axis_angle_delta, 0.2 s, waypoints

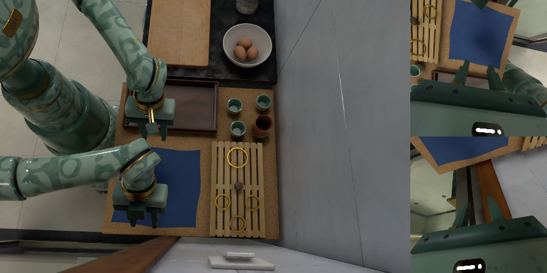R 471 -317 208, 8 -51 -85, 99 15 1, 40. L 434 -100 202, 5 -33 -94, -99 -15 0, 40. Base. Camera 585 -301 914, -2 31 -95, 98 22 4

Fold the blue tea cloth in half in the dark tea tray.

right position: 0.0 0.0 -3.9; rotation: -0.72 -0.68 0.14 0.1
left position: -0.1 0.0 -3.8
base: 0.0 0.0 0.0
